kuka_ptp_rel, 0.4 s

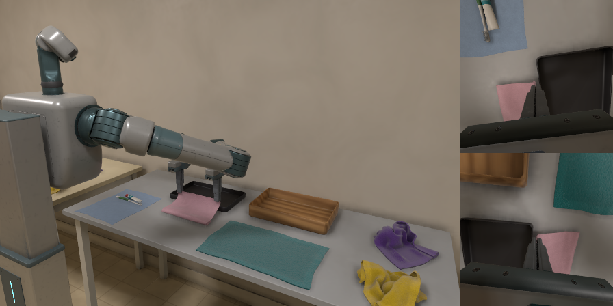R joints 62 46 -75 94 -110 86 -40, 617 -303 873, 0 0 -100, -100 7 0, 2. L joints 80 1 -104 72 -95 74 -18, 624 -79 872, -1 1 -100, 100 -1 -1, 2. Torso joints 797. Base. Camera -642 -1046 1532, 85 45 -28, 47 -88 1

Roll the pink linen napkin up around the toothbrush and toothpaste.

R: PTP_REL {A1 -0.04, A2 -0.33, A3 -0.04, A4 -0.76, A5 -0.07, A6 -0.21, A7 -0.40}
R: GRIP(0.0)
L: PTP_REL {A1 -0.19, A2 -0.13, A3 -0.01, A4 -0.66, A5 0.03, A6 -0.10, A7 -0.51}
L: GRIP(0.0)
